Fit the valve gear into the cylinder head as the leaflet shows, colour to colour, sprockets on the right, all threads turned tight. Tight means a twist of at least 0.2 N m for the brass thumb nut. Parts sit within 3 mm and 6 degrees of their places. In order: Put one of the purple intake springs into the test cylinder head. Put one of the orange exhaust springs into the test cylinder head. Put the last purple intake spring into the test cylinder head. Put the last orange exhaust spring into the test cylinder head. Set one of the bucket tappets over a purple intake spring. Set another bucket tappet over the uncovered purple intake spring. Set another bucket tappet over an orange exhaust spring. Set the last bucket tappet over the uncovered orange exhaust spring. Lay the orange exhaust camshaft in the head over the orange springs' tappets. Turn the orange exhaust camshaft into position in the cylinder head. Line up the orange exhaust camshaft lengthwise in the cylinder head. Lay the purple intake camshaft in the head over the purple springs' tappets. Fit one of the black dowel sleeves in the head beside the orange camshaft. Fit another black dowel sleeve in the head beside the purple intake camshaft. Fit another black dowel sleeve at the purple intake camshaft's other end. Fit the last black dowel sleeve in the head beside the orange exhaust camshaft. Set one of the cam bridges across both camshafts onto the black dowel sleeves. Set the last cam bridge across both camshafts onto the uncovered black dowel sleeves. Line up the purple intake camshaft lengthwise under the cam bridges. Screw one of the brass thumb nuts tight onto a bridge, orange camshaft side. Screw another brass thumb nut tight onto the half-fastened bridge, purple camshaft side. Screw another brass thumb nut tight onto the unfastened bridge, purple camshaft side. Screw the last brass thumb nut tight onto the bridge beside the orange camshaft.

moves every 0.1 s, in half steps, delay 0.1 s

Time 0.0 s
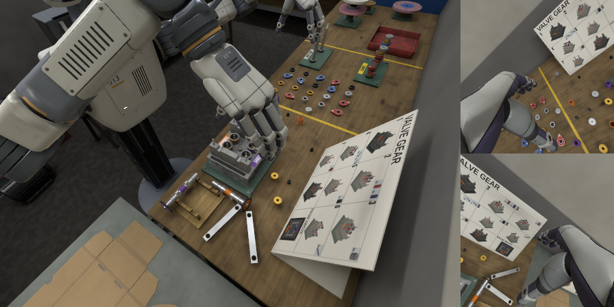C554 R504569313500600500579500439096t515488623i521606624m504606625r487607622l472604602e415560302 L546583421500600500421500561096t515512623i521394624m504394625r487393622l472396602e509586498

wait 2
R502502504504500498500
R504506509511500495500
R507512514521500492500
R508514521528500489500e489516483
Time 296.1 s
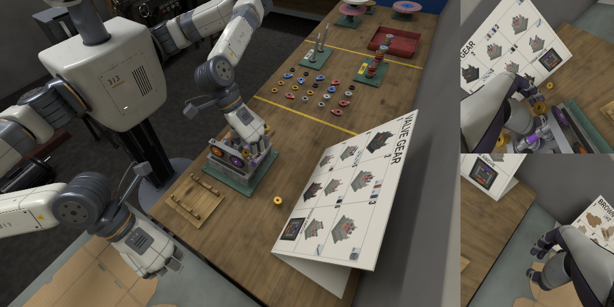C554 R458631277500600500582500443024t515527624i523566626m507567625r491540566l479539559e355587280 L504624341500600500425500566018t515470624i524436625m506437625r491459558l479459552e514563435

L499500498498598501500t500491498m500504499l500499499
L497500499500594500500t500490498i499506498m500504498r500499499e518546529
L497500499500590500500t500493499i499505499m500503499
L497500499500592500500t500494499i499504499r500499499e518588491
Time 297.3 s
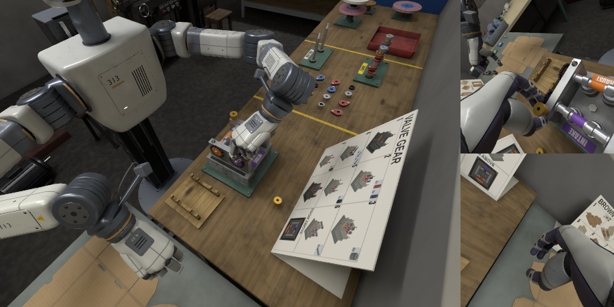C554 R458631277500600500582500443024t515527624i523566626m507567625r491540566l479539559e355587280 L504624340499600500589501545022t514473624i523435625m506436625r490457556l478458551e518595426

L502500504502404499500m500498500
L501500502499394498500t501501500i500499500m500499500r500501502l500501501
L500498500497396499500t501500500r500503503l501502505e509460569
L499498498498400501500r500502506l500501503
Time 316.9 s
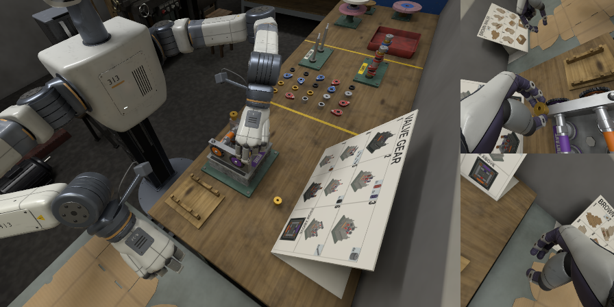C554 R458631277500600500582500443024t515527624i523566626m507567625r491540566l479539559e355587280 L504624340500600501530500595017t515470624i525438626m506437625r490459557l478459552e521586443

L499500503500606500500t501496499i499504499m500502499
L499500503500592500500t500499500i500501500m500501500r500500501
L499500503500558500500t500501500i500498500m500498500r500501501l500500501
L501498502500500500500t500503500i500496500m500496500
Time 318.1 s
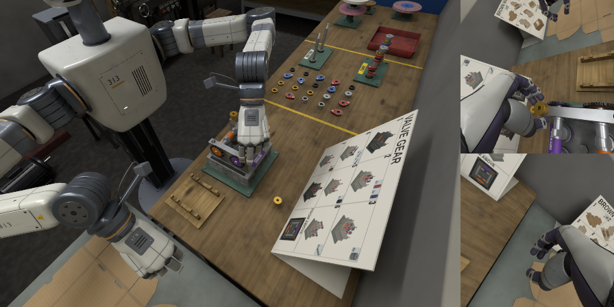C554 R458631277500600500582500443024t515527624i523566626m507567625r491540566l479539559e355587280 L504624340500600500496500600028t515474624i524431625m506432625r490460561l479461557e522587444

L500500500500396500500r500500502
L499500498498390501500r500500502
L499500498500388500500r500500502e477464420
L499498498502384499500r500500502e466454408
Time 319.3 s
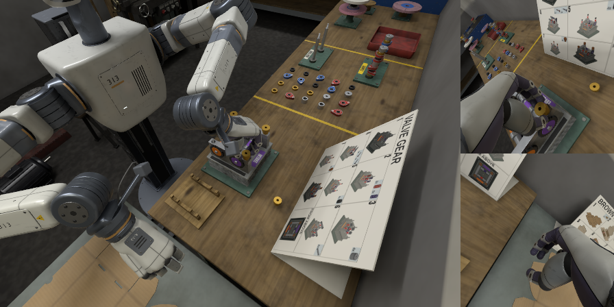C554 R458631277500600500582500443024t515527624i523566626m507567625r491540566l479539559e355587280 L504624340501600500415500447020t514473625i524437625m506438626r490460566l479461559e500561407

L498500501500500500500t501489497r500500497l501500497
Lt501491498
Lt501491498i500503499m500504498r500500497l501499497
L500500500501504502500i500504499m500505498r500500497l501500498
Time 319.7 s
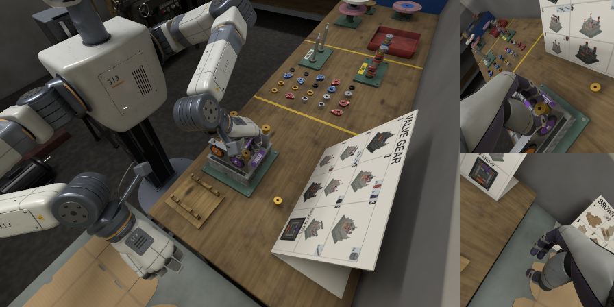C554 R458631277500600500582500443024t515527624i523566626m507567625r491540566l479539559e355587280 L504624340501600500416500446019t515470624i523436625m506437626r490460563l479461557e499561406

L500500500500526500500r500500497l500500498
L502500499500554500500r500500497l500500498
L503498501500584500500r500500497l500500498e529484559
L502498499500604500500t500491498l500499498
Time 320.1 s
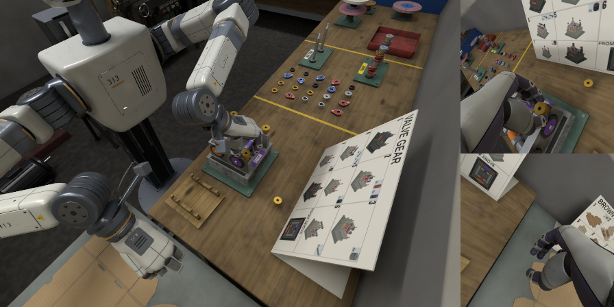C554 R458631277500600500582500443024t515527624i523566626m507567625r491540566l479539559e355587280 L504624340500600500405500469018t515470624i524436625m506438625r490460559l479460554e501560409

L500500500500612500500r500499498l500499498e545496592
L500500500500612500500
L500500500500614500500
L500500500500614500500r499499499l500499499e543536593
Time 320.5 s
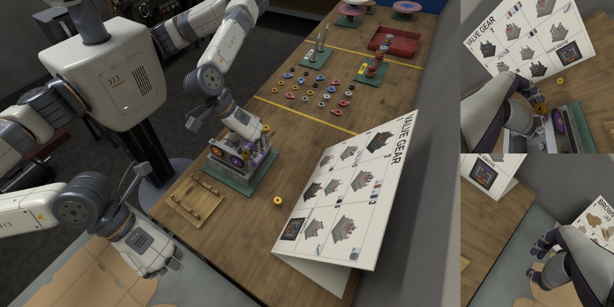C554 R458631277500600500582500443024t515527624i523566626m507567625r491540566l479539559e355587280 L504624340500600500411500545018t515470624i524436625m506438625r491459557l479459552e510560426

L500500500498608501500
L500500500499602503500t500489497i499504499m500505498r499499499
L500500500501596502500i499505499m500506498r500498499
L497500499500592500500e517546525
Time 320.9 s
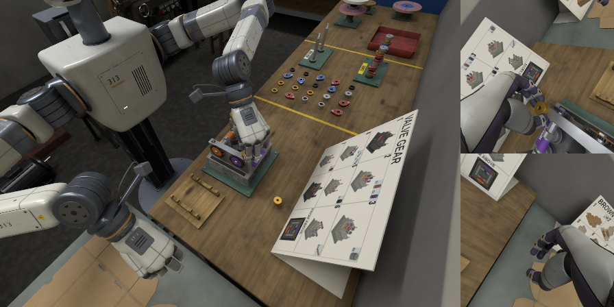C554 R458631277500600500582500443024t515527624i523566626m507567625r491540566l479539559e355587280 L504624340499600500466499594018t515470624i524436625m506437625r490458556l478459551e517568443

L497500499500590500500e517564503
L497500499500592500500e518596482
L498500501500598500500e512608456
L498500501500606500500
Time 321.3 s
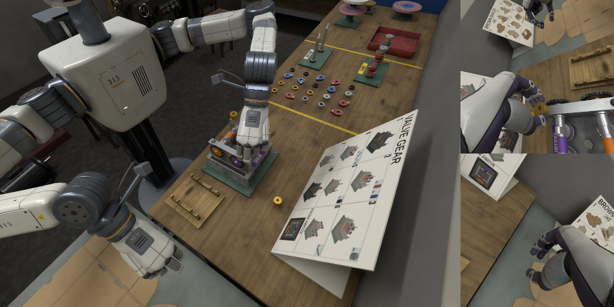C554 R458631277500600500582500443024t515527624i523566626m507567625r491540566l479539559e355587280 L504624340500600501530500595018t514470624i524436625m506437626r490457556l478459551e521582444

L498500501500610500500t501491498i499504499m500505498
L496500502498600501500t500496499i500502499m500502499
L496500502498580501500t500501500i500499500m500499500
L497500504500530500500t500502500i500497500m500497500
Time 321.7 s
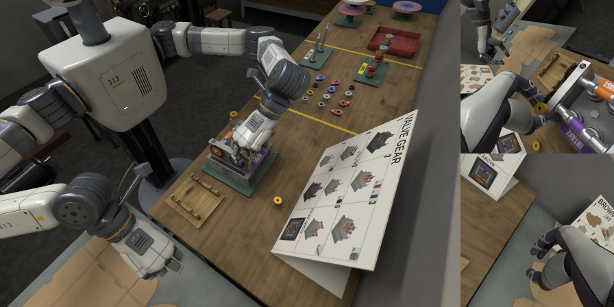C554 R458631277500600500582500443024t515527624i523566626m507567625r491540566l479539559e355587280 L504624340499600500585501553019t514471625i524436625m506437626r490457556l478459551e520594430

L499500503501472497500t500504500i500495500m500495500
L501500502501426497500i500497500m500496500e518486565
L503500501502400499500
L503498501500394500500m500498500r500501502l501502502
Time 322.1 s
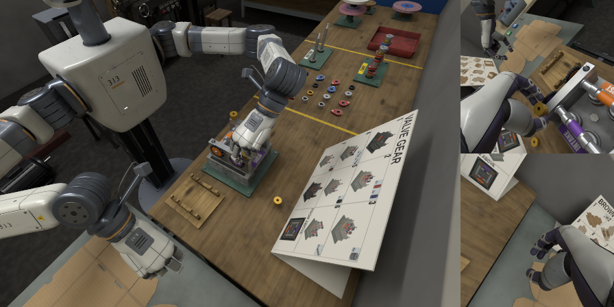C554 R458631277500600500582500443024t515527624i523566626m507567625r491540566l479539559e355587280 L504624340500600500576500565027t514474625i524432625m506433626r490457556l478459551e520594432

L500498500497396499500m500499500r500502506l500502505
L497498499497400499500r500502504l500501504e500448542
L497500499498402501500i500499500r500503504l500499504
L499500498500404500500r500502503l501500504e496466495
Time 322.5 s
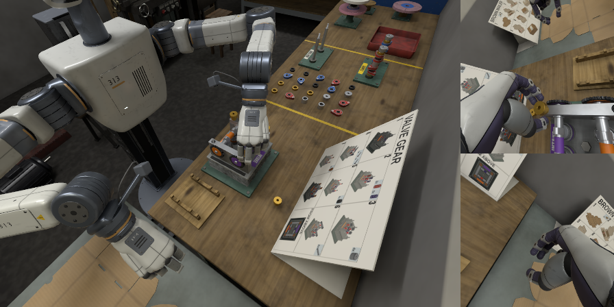C554 R458631277500600500582500443024t515527624i523566626m507567625r491540566l479539559e355587280 L504624340500600500504500600028t514475625i524432625m506431626r490459561l478460555e522586444

L500502500500400500500r500501503l501501504e494486470
L501498497500394500500r500500502
L499498498500388500500r500500502
L499498498500386500500r500499501e471460414
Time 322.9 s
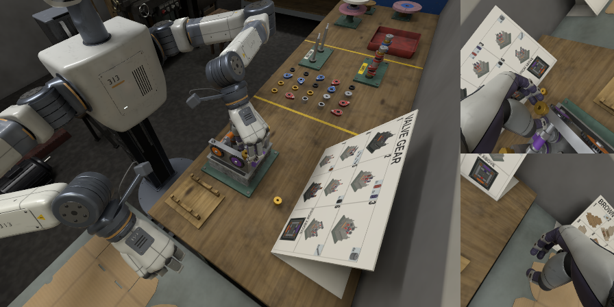C554 R458631277500600500582500443024t515527624i523566626m507567625r491540566l479539559e355587280 L504624341499600500437500578029t514475625i524431625m506431626r490461564l479461559e520581440

L499500498500384500500r500499501e461456406
L500500500502384499500t501494500i500504500m500506500r500499501e454462402
L500500500503386501500e441446406
L498500501503388501500i500504500m500506500e428430413
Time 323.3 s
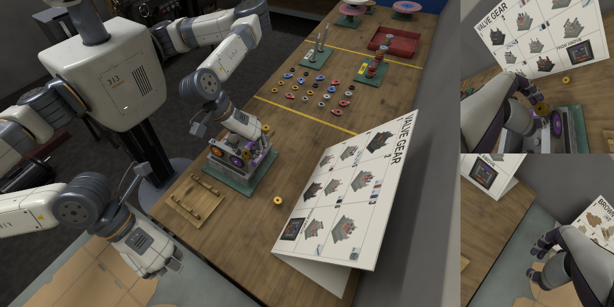C554 R458631277500600500582500443024t515527624i523566626m507567625r491540566l479539559e355587280 L504624340500600499400500509024t515472625i524433625m506434626r490460565l479461559e513573422

L500498500502402499500t500500499i500504500m500506499e431438427
L497498499502426499500i500504500m500502499e441452447
L499498498500482500500t501496499i500501500m500502499e465458484
L500498500501538502500t501491498i500501499m500504498r500500499l500500499
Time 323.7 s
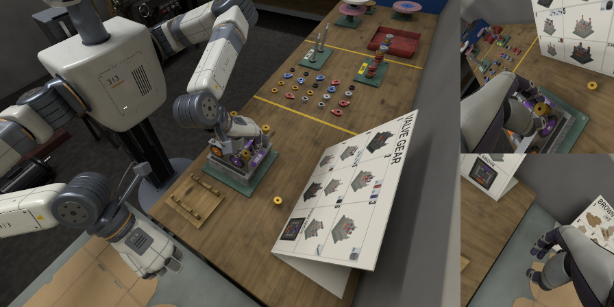C554 R458631277500600500582500443024t515527624i523566626m507567625r491540566l479539559e355587280 L504624340501600499413500451020t514472624i524437626m507437626r490460566l479461559e501561408

L499498503501580502500t502488498i499502499m499507498r500500497l500500497
L501498502500602500500t500491498m500506498l501500497
L502498499500614500500m500505498r500500497
L502500499500614500500t497491498i499504499r500500497l501499497
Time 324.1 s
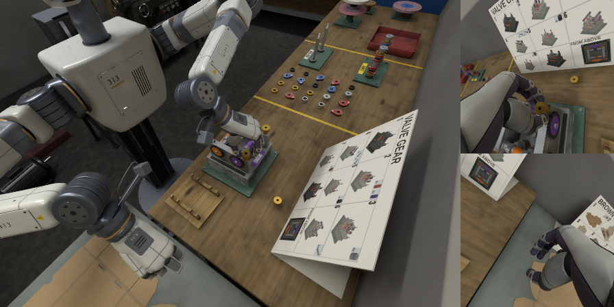C554 R458631277500600500582500443024t515527624i523566626m507567625r491540566l479539559e355587280 L504624340500600500400500507018t518470624i523436625m506438626r490460563l479461557e504557417

L500500500500614500500i500505499e549530596
L499498498498612501500t496489497r500500497l500500498
L498500496498608501500i500506498m500504498r500500497l500500498e534540579
L498500496498602501500l500500498
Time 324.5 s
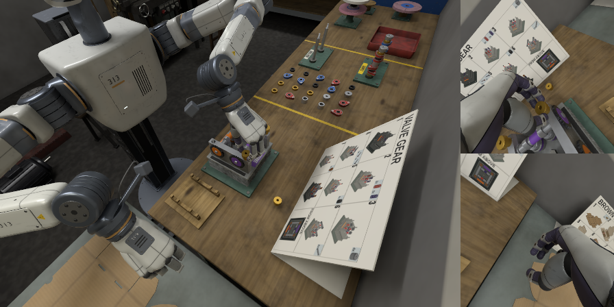C554 R458631277500600500582500443024t515527624i523566626m507567625r491540566l479539559e355587280 L504624341500600500435499576017t516470624i524436626m506439625r491460560l479460554e514563436

L496500497500594500500i499506498r499499498l500499498
L494498496500592500500i499507498
L491498495498590501500
L490498498499594503500i499508498r500499499l500499499e520596486
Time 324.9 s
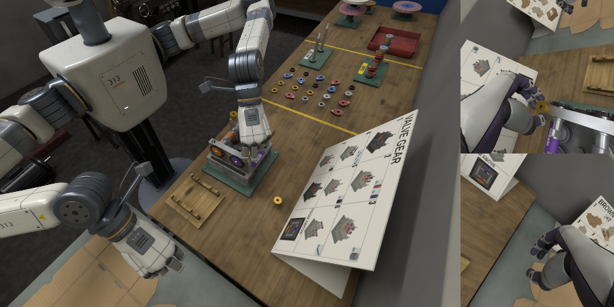C554 R459631277500600500582500443024t515527624i523566626m507567625r491540566l479539559e355587280 L505624341500600501488499599015t514468624i524435625m506441624r490459557l479460552e519572445

L491498500501598502500e515614462
L489500501501604502500e502586435
L488500503503612501500t502492498i498510497m501500501r500498499
L487500504503604501500
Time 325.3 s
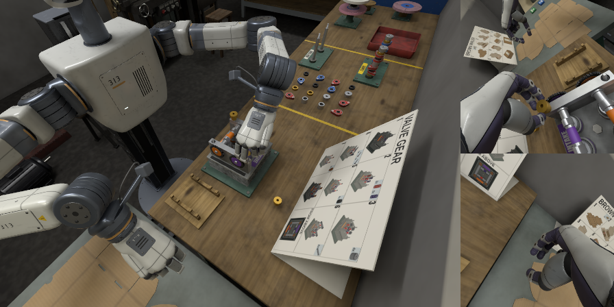C554 R459631277499600500582501443024t515527624i523566626m507567625r491540566l479539559e355587280 L506624340501600499560500580013t513467623i524434626m506444623r490459556l478459551e521591439

L486500507504588503500i499510497m501497501
L487500511504558503500t501492498i499510497m500495502
Lt500492498i500509498
L488498512m501493503
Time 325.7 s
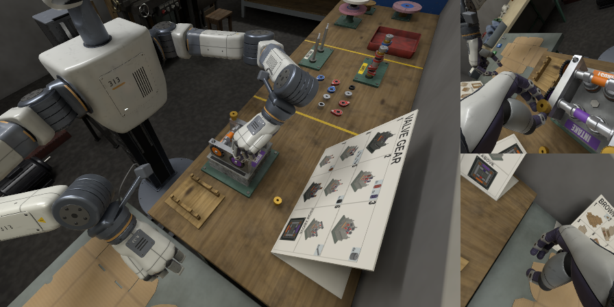C554 R458632276499600500582501443024t515527624i523566626m507567625r491540566l479539559e355587280 L505624339500600499592500540012t515467624i523434625m506446623r490457556l478459551e518594424

L490498512503504501500i499512497
Lt499490497i498513496m501495502
hold
Lt500494498i499507498m501497501
Lt500499500i500501500m500499501
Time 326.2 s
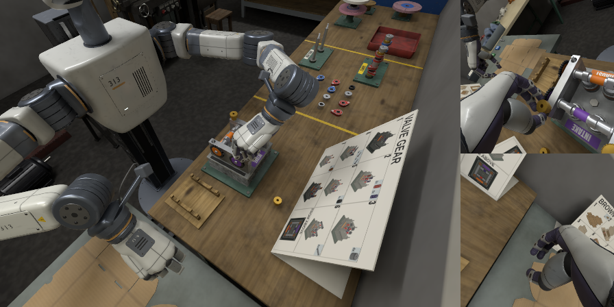C554 R458631276499600500582501443024t515527624i523566626m507567625r491540566l479539559e355587280 L505624339500600499592501539013t514468624i524433626m505446623r490457556l478459551e517594424

Lt501502500i500498500m500498500
Lt501503500i500496500m500496500
Lt500504500i500496500m500494500
Lt500503500
Li500501500
L489498510m501495502
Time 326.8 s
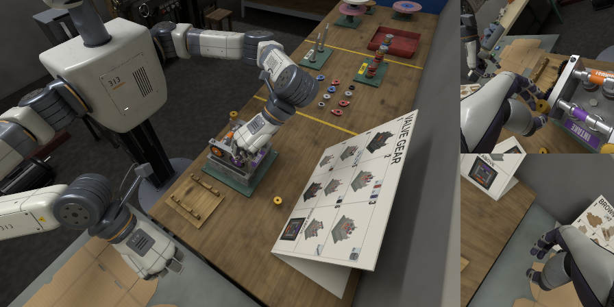C554 R459631277499600500582501443024t515527624i523566626m507567625r491540566l479539559e355587280 L505624339500600499592501539020t514472624i524429626m505444622r490457556l478459551e517594424

L489498510503494501500m501494502
L489498510503474501500m501494502e510492531
L496500506502448499500m501497501
L501502502502424499500m501500500
